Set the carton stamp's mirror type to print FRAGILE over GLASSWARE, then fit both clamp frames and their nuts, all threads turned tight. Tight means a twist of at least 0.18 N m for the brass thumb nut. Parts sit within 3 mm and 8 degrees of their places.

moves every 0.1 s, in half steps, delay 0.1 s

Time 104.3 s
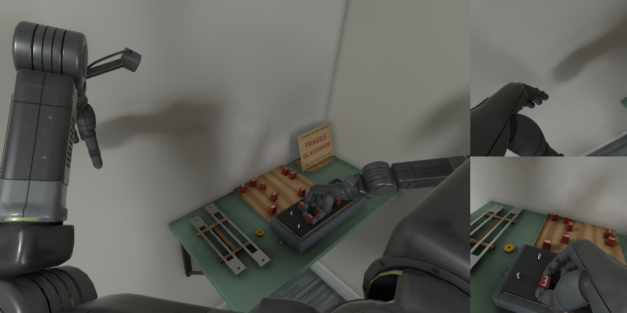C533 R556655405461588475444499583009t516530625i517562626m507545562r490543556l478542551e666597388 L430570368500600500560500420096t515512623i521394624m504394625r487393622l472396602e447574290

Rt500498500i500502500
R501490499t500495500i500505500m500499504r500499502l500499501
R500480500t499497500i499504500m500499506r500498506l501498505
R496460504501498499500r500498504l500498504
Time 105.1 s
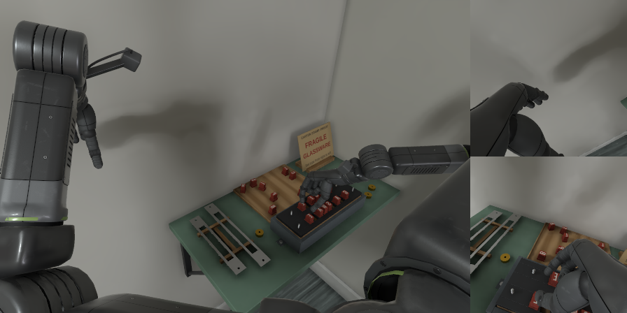C533 R553644411469593479441498581015t516526625i516568626m507544570r490539563l478539557e663594392 L430570368500600500560500420096t515512623i521394624m504394625r487393622l472396602e447574290

R437490586530482460500r500500502l501500502
R434496589535480458500m500500502
R435500590537480461500m500500502r500501501
R437516589539480462500r500501501e389502532
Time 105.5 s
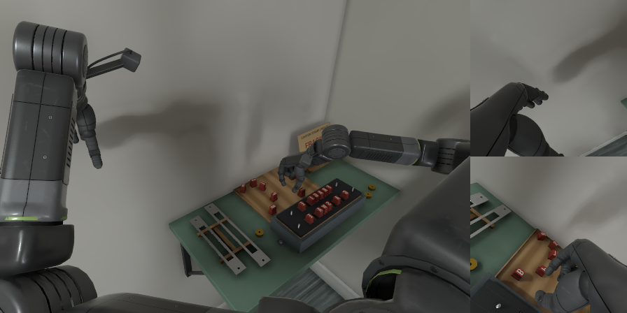C533 R541643430498600498430500572015t516526625i515568625m506544572r490539565l479539559e641601402 L430570368500600500560500420096t515512623i521394624m504394625r487393622l472396602e447574290

R438536588540482464500m500500502
R442560583540482467500
R449572573538484472500
R464560554529488481500
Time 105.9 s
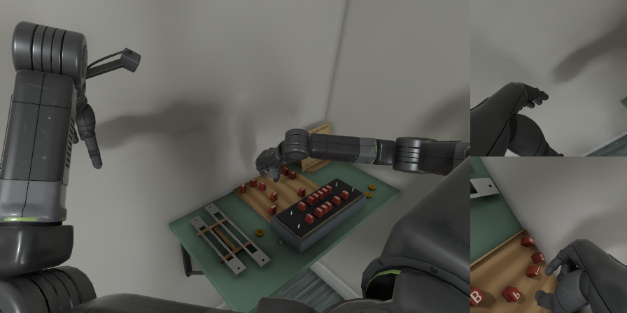C533 R529652449522594527421501562015t516526625i515568625m506544574r490540566l479539560e618602407 L430570368500600500560500420096t515512623i521394624m504394625r487393622l472396602e447574290

R479538533518492490500
R495518514510496496500
R501508504
hold
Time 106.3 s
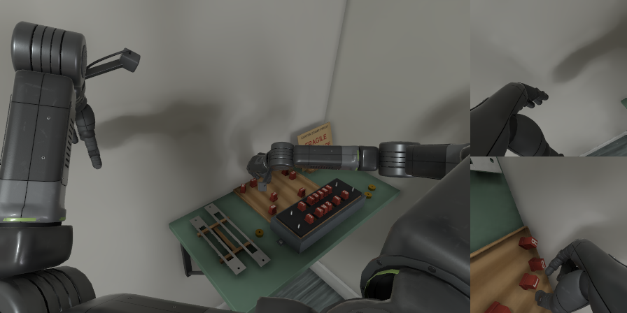C533 R525659456528588538418501558015t516526625i515568625m506544574r490540566l479539560e608604406 L430570368500600500560500420096t515512623i521394624m504394625r487393622l472396602e446574290

hold
hold
R501498499
R501500499
R504506499499498501500
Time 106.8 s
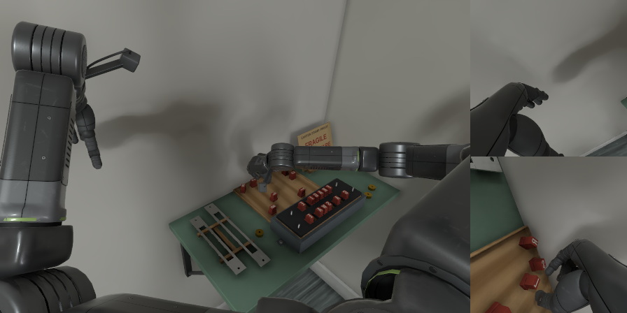C533 R525659456528588539418500558015t516526625i515568625m506544574r490540566l479539560e608605405 L430570368500600500560500420096t515512623i521394624m504394625r487393622l472396602e447574290

R504514499
R503520500
R501520499
R501518499
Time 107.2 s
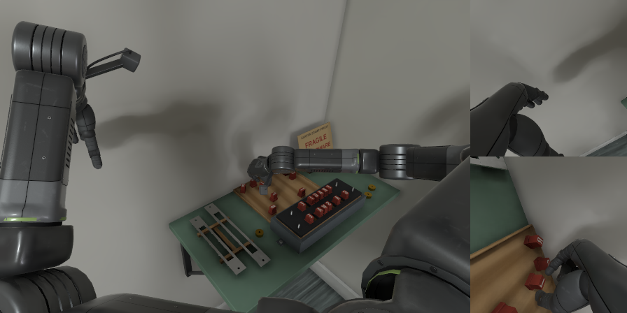C533 R525663456527588538418500557015t516526625i515568625m506544574r490540566l479539560e608606405 L430570368500600500560500420096t515512623i521394624m504394625r487393622l472396602e446574290

R501512499
hold
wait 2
Rt499506499i500496500
hold
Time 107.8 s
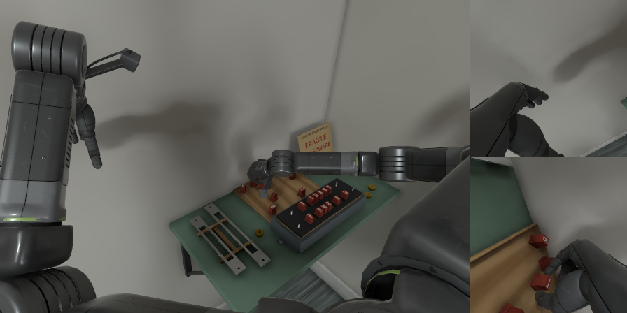C533 R525665456527588538418500557015t516526625i515568625m506544574r490540566l479539560e607607404 L430570368500600500560500420096t515512623i521394624m504394625r487393622l472396602e446574290

Ri500496500
Rt500504500i500496500
Ri500496500
R503496500t500498500i500499500
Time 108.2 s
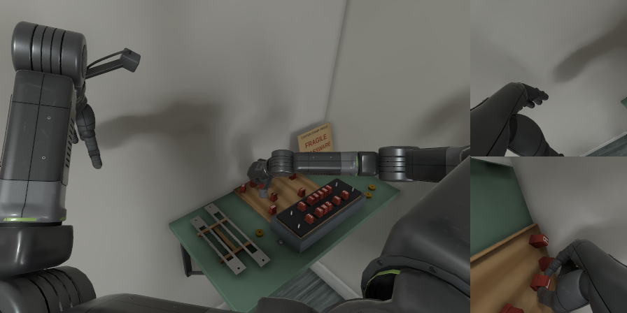C533 R525665456527588538418500557007t515532624i515564625m506544574r490540566l479539560e607607404 L430570368500600500560500420096t515512623i521394624m504394625r487393622l472396602e446574290

R503482500t501503499i501495499m500500499r500500499
R501464499t501509497i501490497m500500497r500500497l500500498
R504440496501502501500t502514496i502487496l501500497e512476517
R513420490500504503500m500500497r500500497
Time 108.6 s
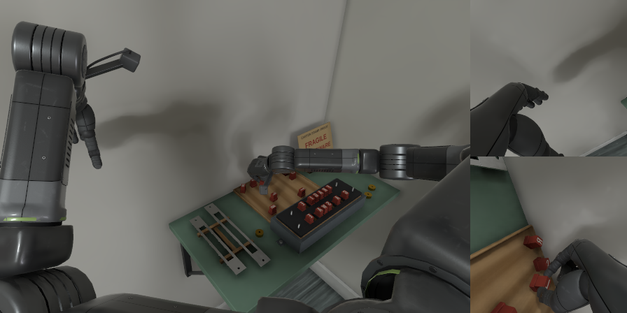C533 R525661456527588538418500557006t515532624i515562625m507544573r490540564l479539559e608606405 L430570368500600500560500420096t515512623i521394624m504394625r487393622l472396602e446574290

R528410471499506504500t501514496i502487496m500500497r500500497l501501497
R544416451497510506500m500500497r500500497
R561438434496516510500m500500497r500500497l500500498
R573460424496520513500m500500497r500500497l500500498
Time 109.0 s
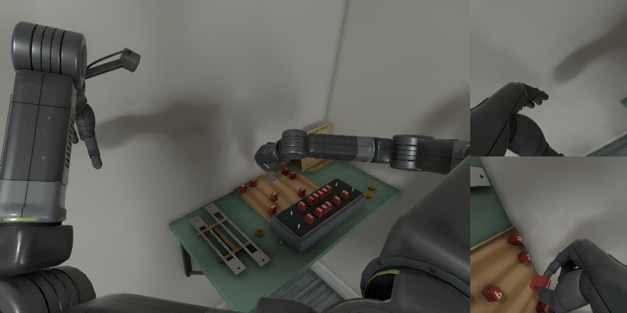C533 R531643448525590536421497562005t515533624i515561625m507544569r490540561l479540555e616601408 L430570368500600500560500420096t515512623i521394624m504394625r487393622l472396602e446574290

R579482418496522513500e570504487
R578492416496522513500m500500497r500501498l500501498e566506483
R573502418497522511500e560510478
R566510425497520511500m500500497r500501498l500501498e555512475
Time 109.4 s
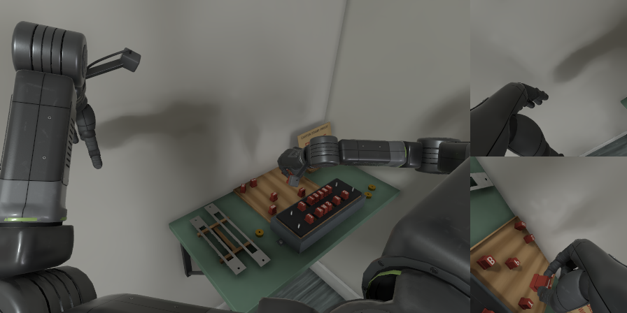C533 R547640431521593531432491573005t515533624i515561625m507544566r490540558l479540553e631601406 L430570368500600500560500420096t515512623i521394624m504394625r487393622l472396602e446574290

R551528444499516510500e542512477
R536544460500512506500
R521542478m500501499r499501499l500501499
R508532491
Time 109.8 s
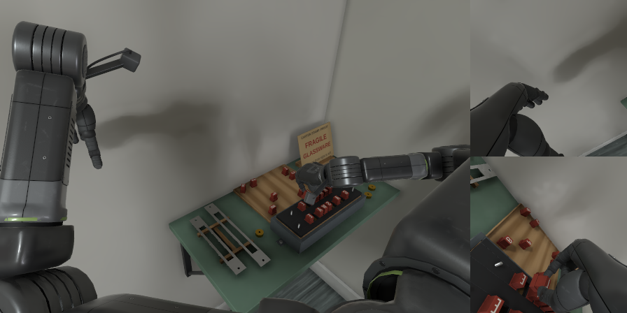C533 R557646420518594529441487579005t515533624i515561625m507544564r491541557l478541551e641604401 L430570368500600500560500420096t515512623i521394624m504394625r487393622l472396602e447574290

R501516499
Rr500502500
hold
hold
R501500499
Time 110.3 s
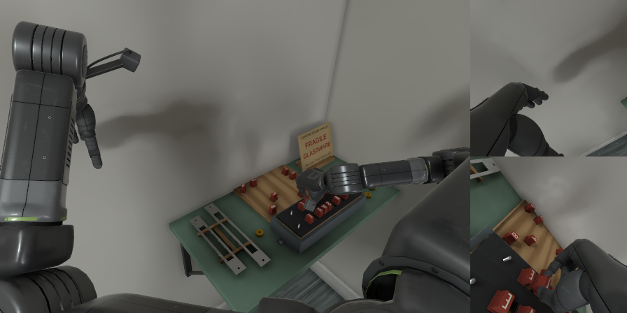C533 R557650420519594528441488580006t515533624i515561625m507545563r490543556l478542551e641606399 L430570368500600500560500420096t515512623i521394624m504394625r487393622l472396602e447574290

R500506500503502500500
R500510500506502500500
R504506499
R507502498503500500500
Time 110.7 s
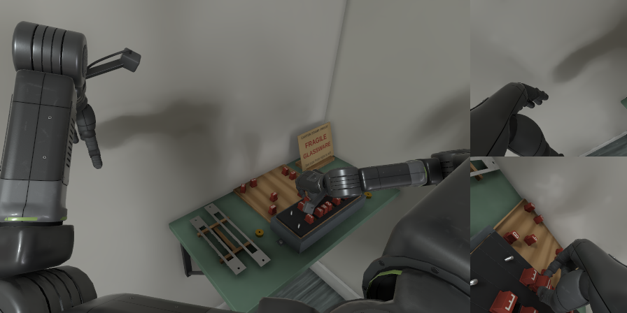C533 R557651420519593530441486580006t515533624i515561625m507545563r490543556l478542551e641607399 L430570368500600500560500420096t515512623i521394624m504394625r487393622l472396602e447574290

R503502500501500487500
R494504500501500473500
R487506499501500465500
R490508499499500475500
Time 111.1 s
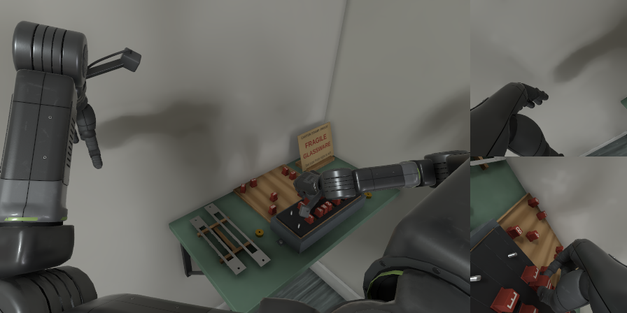C533 R557652421530590531440493580006t515533624i515562625m507545563r490543556l478542551e637608399 L430570368500600500560500420096t515512623i521394624m504394625r487393622l472396602e447574290

R496508499500500489500
R500508497
R501504499
hold
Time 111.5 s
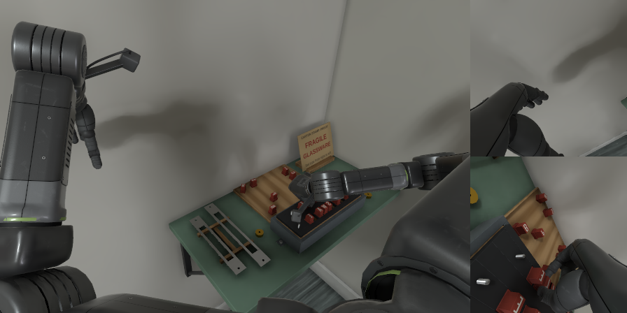C533 R556654420538587531440498580006t515533624i515562625m507545563r490543556l478542551e630610400 L430570368500600500560500420096t515512623i521394624m504394625r487393622l472396602e447574290

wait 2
Rt501507498i501493498
Rt501500500i500501500
Rt500499500
Rt500498500i500502500
Rt500498500i500502500
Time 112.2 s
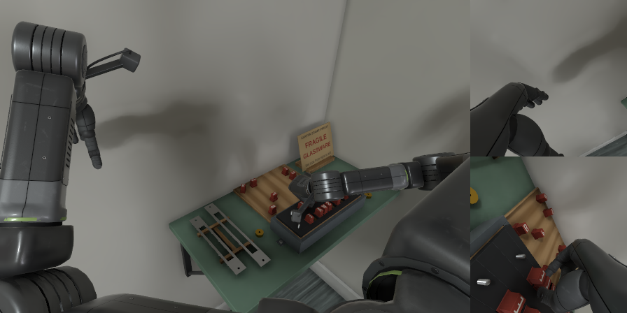C533 R556654420538587531440498580009t515531624i515563625m507545563r490543556l478542551e630610400 L430570368500600500560500420096t515512623i521394624m504394625r487393622l472396602e447574290

Rt500497500i500503500
R501490499
R500480500t500498500i500502500m500498503r500498503l500499503
R496460504500504503500t501498500m500499506r500499503
R489444509497508506500r500498506l501498506
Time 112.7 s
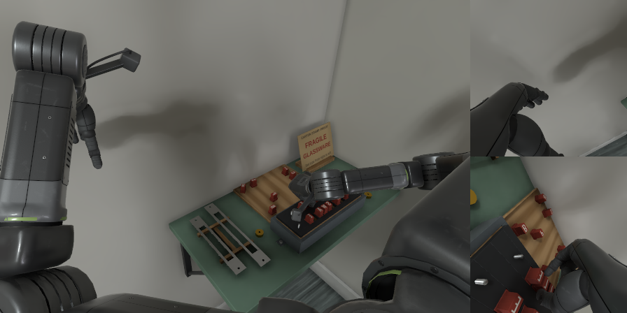C533 R556652420538587531440498580013t515528624i515566625m507545563r490543557l478542551e630610400 L430570368500600500560500420096t515512623i521394624m504394625r487393622l472396602e447574290

R468448525490518513500t500499500m499501505r500499504l500499504e465488516
R450464541486528520500m499501504l500500503e448494514
R432478557485540530500r500500502l500500502
R419490564484546537500m500500502r500500502
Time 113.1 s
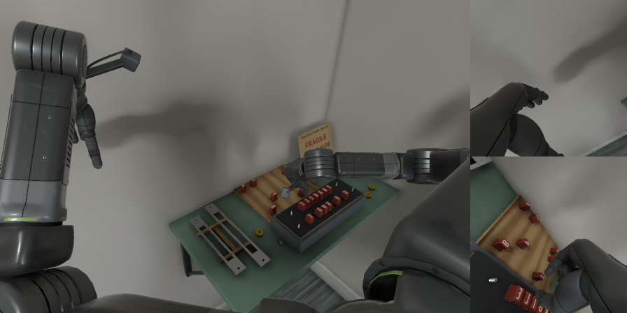C533 R549643425533592521450498587014t515527624i515567626m506544570r490541562l478540557e624608403 L430570368500600500560500420096t515512623i521394624m504394625r487393622l472396602e447574290

R415498568485548541500m500500502r500500502
R415502568490548543500r500500502l501500501
R418520565495550543500e423508485
R416540564498550542500m500499501
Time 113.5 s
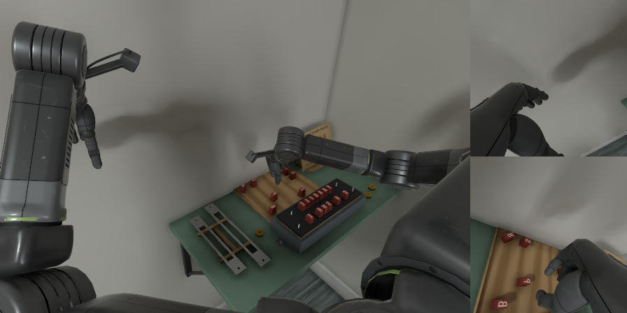C533 R530643439510599502483499599014t515527624i515567626m506544573r490541564l478540558e607611401 L430570368500600500560500420096t515512623i521394624m504394625r487393622l472396602e446574290

R421562560501546542500r500499501l500499501
R430570552505540538500m500499501
R450560538506530528500m500500501
R471536522506518517500
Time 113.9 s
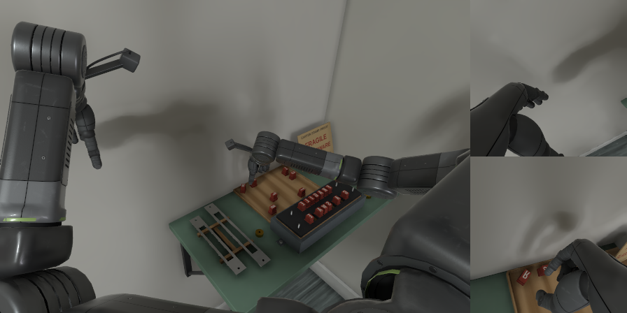C533 R512655451482598502517501599014t515527624i515567626m506543574r490540566l479539559e591613396 L430570368500600500560500420096t515512623i521394624m504394625r487393622l472396602e446574290

R489516512
R499504504503504503500
hold
hold
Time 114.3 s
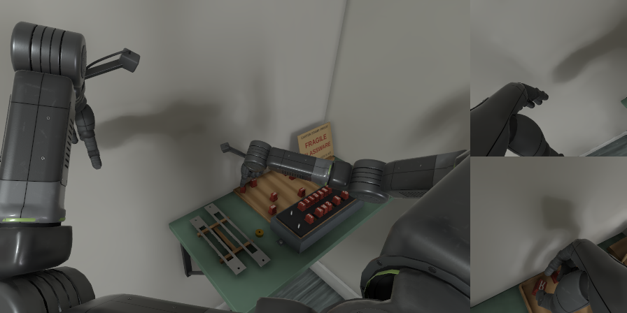C533 R508660455475597506525500597014t515527624i515567626m506543574r490540566l478539560e586613393 L430570368500600500560500420096t515512623i521394624m504394625r487393622l472396602e446574290

hold
hold
R503498500
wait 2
R504510501500498500500
R504522501
R503528500
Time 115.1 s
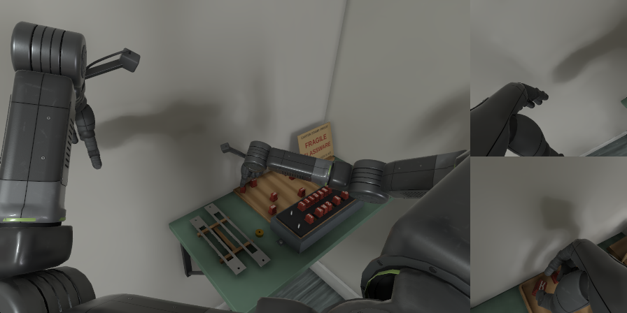C533 R508660455475597507525500597014t515527624i515567626m506543574r490540566l478539560e586613393 L430570368500600500560500420096t515512623i521394624m504394625r487393622l472396602e447574290

R501524499
hold
hold
R503498500
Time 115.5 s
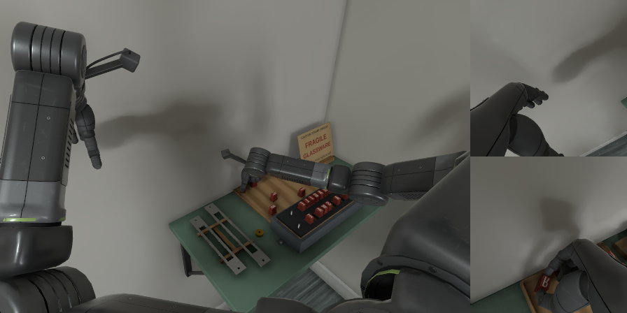C533 R508666455475597506525500597014t515527624i515567626m506543574r490540566l478539560e586614392 L430570368500600500560500420096t515512623i521394624m504394625r487393622l472396602e446574290

hold
Rt500502500i500497500
Rt500504500i500495500
Ri500495500
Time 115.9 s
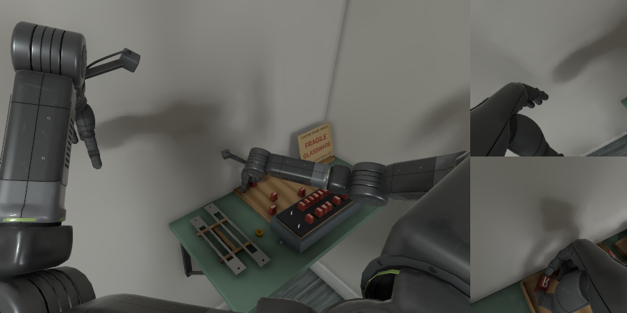C533 R508666455475597506525500597012t515528624i515566626m506543574r490540566l478539560e586614392 L430570368500600500560500420096t515512623i521394624m504394625r487393622l472396602e446574290

Rt500504500i500495500
Rt500503500i500494500
Rt500499500i500498499
R503494500t501505499i501493498m500500499r500500499l500500499
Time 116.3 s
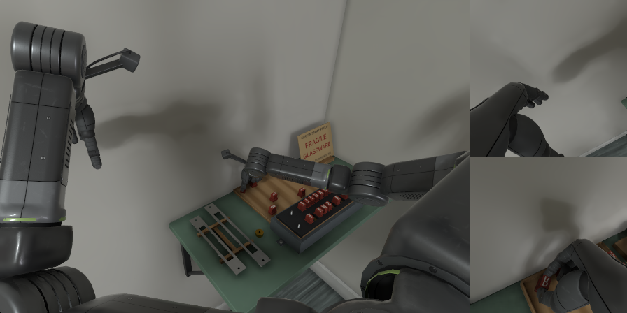C533 R508666455475597507525500597007t515530624i515561626m506544574r490540566l478539560e586614392 L430570368500600500560500420096t515512623i521394624m504394625r487393622l472396602e446574290

R503480500t501511497i502489496m500500497r500500497l501500497
R504462499499498501500t501515496i502488496
R506436494499494501500m500500497r500500497l501501497e520490519
R510418487500484500500t501515496i502487496m500500497r500500497l501501497e533488526
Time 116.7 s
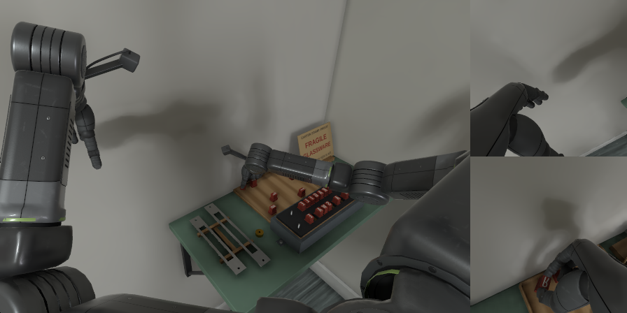C533 R508661455475597506524500597006t515531624i516560625m506544572r490540563l479539557e587614393 L430571368500600500560500420096t515512623i521394624m504394625r487393622l472396602e446574290

R521412470500464500500m500500497e560492530
R532418450499440499500m500500497r500500497l500500498
R541440434497420497500i502486495m500500497r500500497l500500498
R545466427497408494500
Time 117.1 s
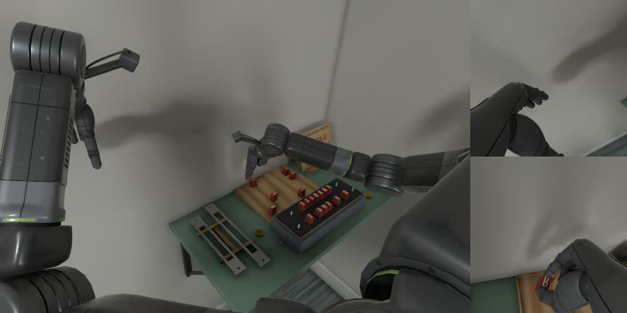C533 R513643447475597498492500600006t515531624i516560626m506544568r490540560l479540554e599612399 L430570368500600500560500420096t515512623i521394624m504394625r487393622l472396602e446574290

R547484428497400494500m500500497r500501498l500501498
R544494431499398496500
R544498434499400496500m500500497r499501498
R544500437500400494500
